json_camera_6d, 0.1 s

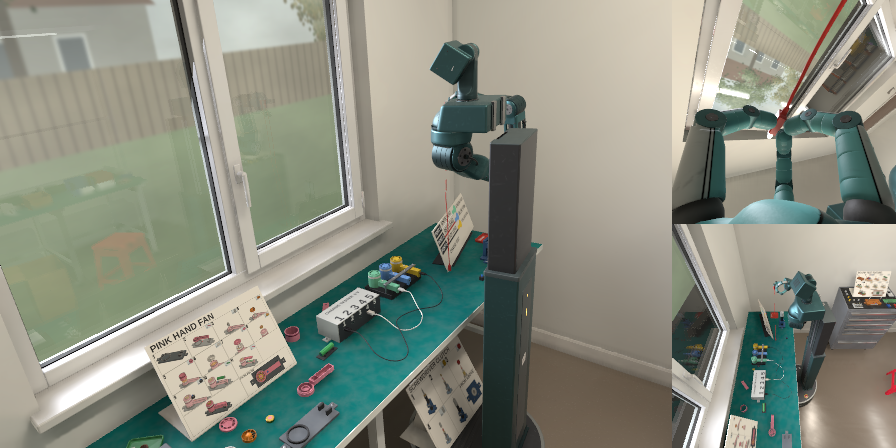R 410 -436 1792, -97 1 24, -22 38 -90, 7, tips 0 -18 137, 8 4 133, -8 5 133. Base. Camera 1803, -10 -92 -37
{"arm": {"position": [0.410, -0.436, 1.792], "rotation": [0.096, 0.925, 0.369, -0.218, 0.381, -0.899], "gripper": 0.007, "thumb": [0.000, -0.018, 0.137], "index": [0.008, 0.004, 0.133], "middle": [-0.008, 0.005, 0.133]}, "base": [0.000, 0.000, 0.000]}

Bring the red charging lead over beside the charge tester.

{"arm": {"position": [0.422, -0.395, 1.793], "rotation": [0.101, 0.924, 0.368, -0.216, 0.381, -0.899], "gripper": 0.000, "thumb": [0.000, -0.006, 0.129], "index": [0.002, 0.000, 0.127], "middle": [-0.002, 0.001, 0.128]}, "base": [0.000, 0.000, 0.000]}
